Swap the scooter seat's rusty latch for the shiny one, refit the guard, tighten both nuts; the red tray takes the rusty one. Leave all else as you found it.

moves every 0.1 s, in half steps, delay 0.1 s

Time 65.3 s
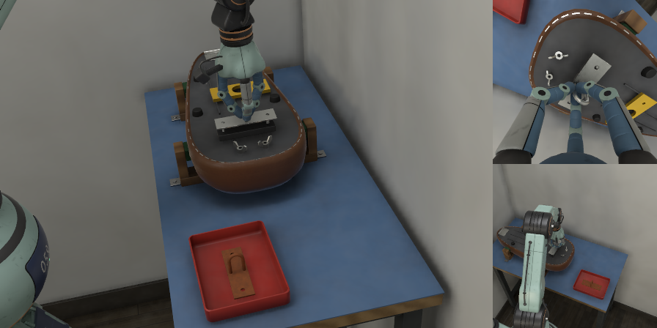C535 R485651508500600500479500598001t500492646i507505646m493505646e424536474

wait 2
R498500501500496500500
R499500503500494500500
hold
R501502502
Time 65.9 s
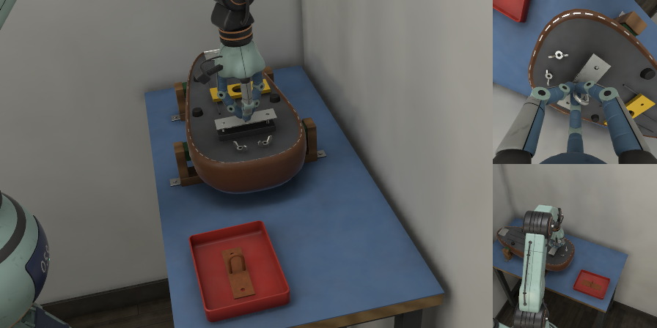C535 R485651508500600500477500597001t500492646i507505646m493505646e424536474

R500502500
hold
Rt500511494i494493496m504492496
hold
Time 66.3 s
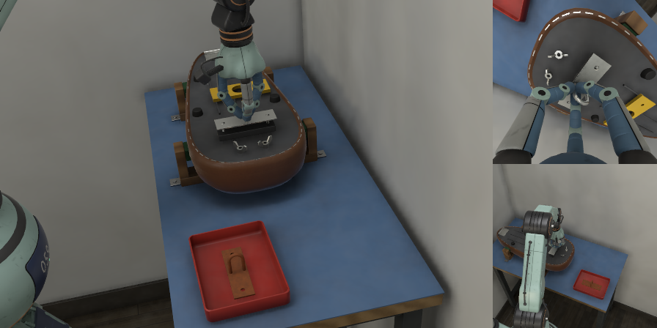C535 R485652508500600500477500597001t500492646i507505646m493505646e425536474

hold
R498508501
R498518501
R498522501
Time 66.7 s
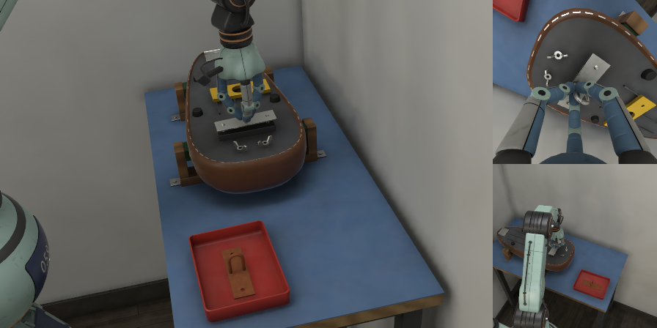C535 R485654508500600500477500597001t500492646i508505646m492503646e425537474

R500520500
R500512500t500510494i493491495m507498497
Ri491494494m508501497
Rt500506497i489498495m511499495
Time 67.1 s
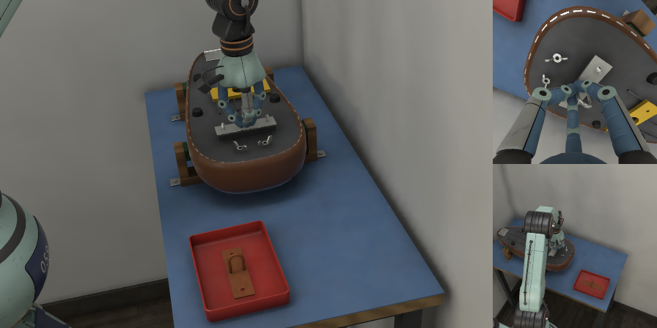C535 R485656508500600500477500597000t500496644i508500645m492500645e426538475

Rt500504498
Ri489498494
hold
Rt500502499i493500496m508499496
Rt500499500i498501499m502501499
Rt500498501i501502501m499502501
Rt500496501i503503501m497503501
R499502503t500494501i504504501m496505501
Rt500482500i515512500m485512500
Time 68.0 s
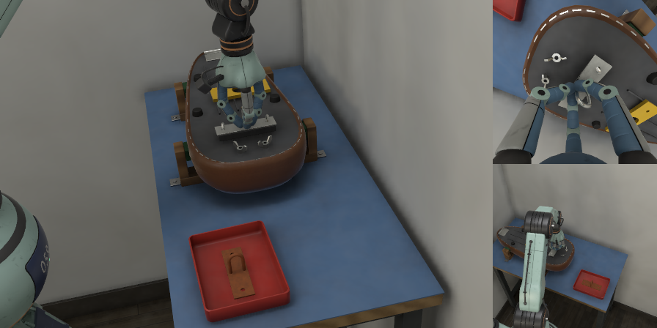C535 R485656508500600500477500597004t500492645i510502646m489502646e426538475

Rt500483500i514511500m486511500
Rt500488501i510508501m490508501
Rt500495501
Rm499501500
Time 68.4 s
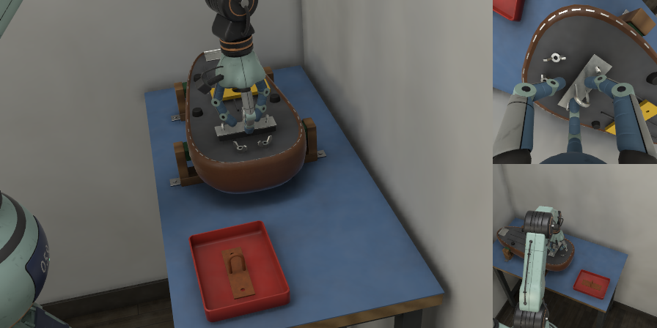C535 R485656508500600500477500597038t500474647i524513647m476513647e426538475

R500496500
R500482500
R499466503
R498448514
R496442530t500494500i505503500m495503500
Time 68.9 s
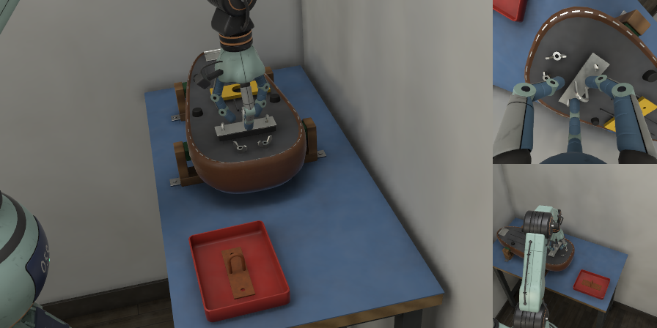C535 R484651509500600500477500597038t500473647i524513647m476513646e424535474

R495462560t500482500i515509500m485509500
R493492585500502500500t500475500i521513500m478513501
R491506599m483510500
R488506598501502502500
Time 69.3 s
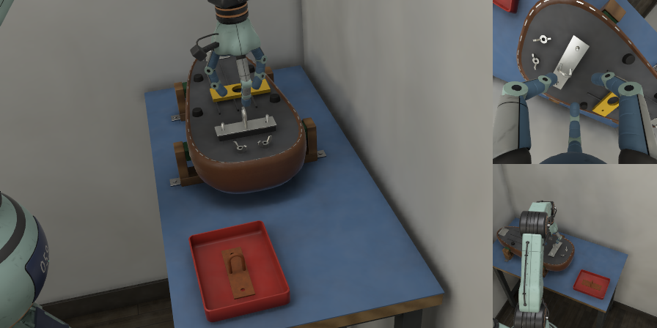C535 R483645524500600500478500597078t500452647i540523647m460523647e423538481

R489506595
R490506597502502499500
R490506593
R491506579500502500500
